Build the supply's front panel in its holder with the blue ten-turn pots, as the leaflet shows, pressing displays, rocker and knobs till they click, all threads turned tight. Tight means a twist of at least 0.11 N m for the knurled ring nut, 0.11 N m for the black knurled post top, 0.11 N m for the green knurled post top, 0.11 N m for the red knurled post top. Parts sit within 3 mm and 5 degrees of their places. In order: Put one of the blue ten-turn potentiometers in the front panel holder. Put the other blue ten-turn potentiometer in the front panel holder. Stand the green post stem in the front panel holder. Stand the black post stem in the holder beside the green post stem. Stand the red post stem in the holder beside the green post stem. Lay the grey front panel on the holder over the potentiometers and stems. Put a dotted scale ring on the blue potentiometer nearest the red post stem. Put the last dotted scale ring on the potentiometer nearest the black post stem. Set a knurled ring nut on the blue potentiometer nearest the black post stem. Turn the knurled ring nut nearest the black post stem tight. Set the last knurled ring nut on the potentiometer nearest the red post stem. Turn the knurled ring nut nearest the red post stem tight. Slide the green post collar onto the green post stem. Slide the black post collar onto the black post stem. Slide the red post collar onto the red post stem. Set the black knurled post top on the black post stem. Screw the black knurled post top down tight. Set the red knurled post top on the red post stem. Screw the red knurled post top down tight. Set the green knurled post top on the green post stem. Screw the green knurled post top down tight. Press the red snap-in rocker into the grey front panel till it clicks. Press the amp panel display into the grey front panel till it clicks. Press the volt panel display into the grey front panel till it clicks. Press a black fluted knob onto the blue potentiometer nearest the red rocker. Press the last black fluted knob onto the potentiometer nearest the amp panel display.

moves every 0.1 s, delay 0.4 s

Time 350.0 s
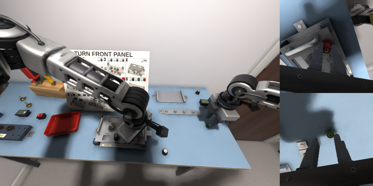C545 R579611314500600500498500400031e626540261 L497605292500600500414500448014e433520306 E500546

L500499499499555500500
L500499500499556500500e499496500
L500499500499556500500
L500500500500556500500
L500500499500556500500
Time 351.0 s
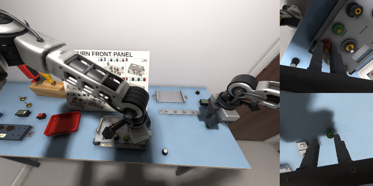C545 R579611314500600500498500400031e626540261 L497605292500600500487500599015e434518306 E500546

L500500500500442500500
L500500500500440500500
L500500499500440500500e501501500
L500500500500440500500
L500500500500440500500
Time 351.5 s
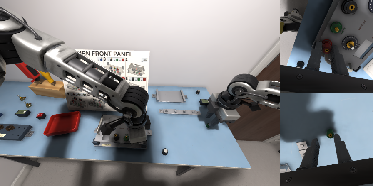C545 R579610314500600500498500400031e626540261 L497604292500600500450500586019e433517305 E500546

L500500500500440500500
L500500500500440500500e500501500
L500500500500440500500
L500500500500440500500
L500500500500440500500
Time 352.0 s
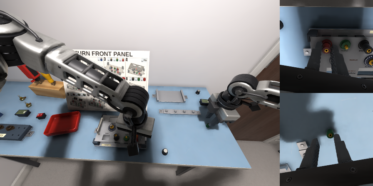C545 R579610314500600500498500400031e626540261 L497604292500600500400500503019e433519306 E500546

L500500500500440500500e500501500
L500500500500440500500
L500500500501440500500
L500501500501440500500
L500500500500440500500e500502500
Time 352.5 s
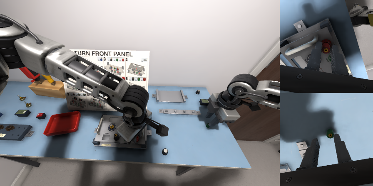C545 R579610314500600500498500400031e626540261 L497604292500600499464499407019e432520306 E500546

L500500500500440500500
L500500500500440500500
L500500500500440500500
L500500500500440500500e499502500
L500500500500440500500
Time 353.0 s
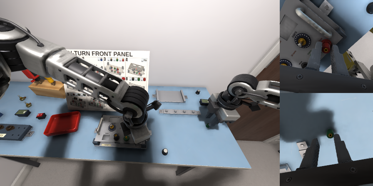C545 R579610314500600500498500400031e626540261 L497604292500600500569500427019e432521306 E500546

L500500500500441500500
L500500500500441500500
L500500500500440500500e500503500
L500500500500444501500
L500500500500465501500
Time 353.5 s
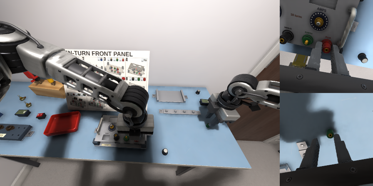C545 R579610314500600500498500400031e626540261 L497604292500600499595500530019e431524306 E500546

L500500500500487500500
hold
hold
L500500500500500500487
hold
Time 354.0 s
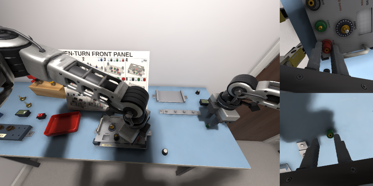C545 R579610314500600500498500400031e626540261 L497605292500600499548501588019e430526306 E500546

hold
hold
L500500500500505500500
L500500500500525500500
L500500500500547500500
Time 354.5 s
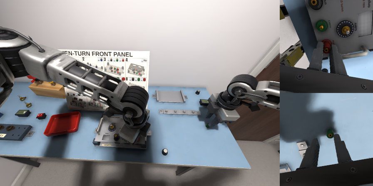C545 R579610314500600500498500400031e626540261 L497605292500600499547501588014e430526306 E500546

L500500500500558500500e503494500
L500500500500560500500
L500500500500560500500
L500500500500560500500
L500500500500560500500e501494500
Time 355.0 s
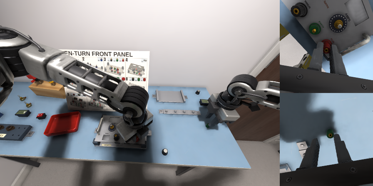C545 R579610314500600500498500400031e626540261 L497605292500600500588500547014e431524306 E500546

L500500500500560500500
L500500500500560500500
L500500500500560500500
L500500500500560500500e501495500
L500501500500560500500
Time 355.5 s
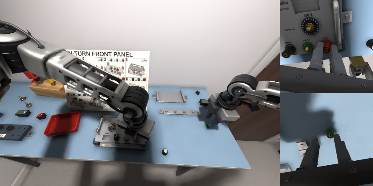C545 R579611314500600500498500400031e626540261 L497605292500600500573500432014e432522306 E500546

L500501500500560500500
L500500500499560500500
L500500500499560500500
L500501499500560500500e504495499
L500501499500560500500
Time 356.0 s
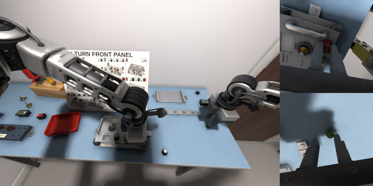C545 R579611314500600500498500400031e626541261 L497605292500600500470500405014e432521306 E500546

L500501500500560500500
L500501500500560500500
L500501500500560500500
L500501500500560500500e503496500
L500501500500560500500
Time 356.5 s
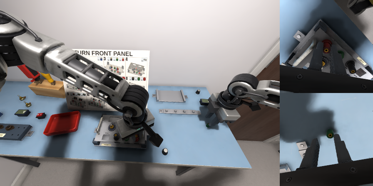C545 R579610314500600501498501400031e626540261 L497604292500600500401500485014e433518306 E500546

L500501500500561500500
L500501500500561500500
L500501500500561500500
L500501500500557500504
L501500500500536500500e502496500
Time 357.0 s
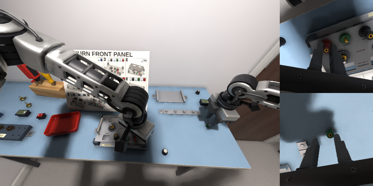C545 R579610314500600500498500400031e626540261 L497605292500600500434500575014e434518306 E500546

L501500500501509500500
L500500500501480500500
L500500500500459500500
L500500501500450500500
L500500500500449500500e500500500
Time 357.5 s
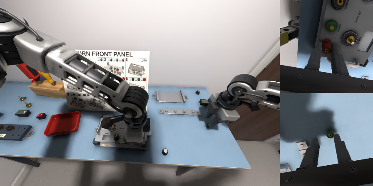C545 R579610314500600500498500400031e626540261 L497605292500600500503500600019e434517306 E500546

L500500500500449500500
L500500500500449500500
L500500500500448499500
L500500500500448499500
L500500500500449500500e500500500
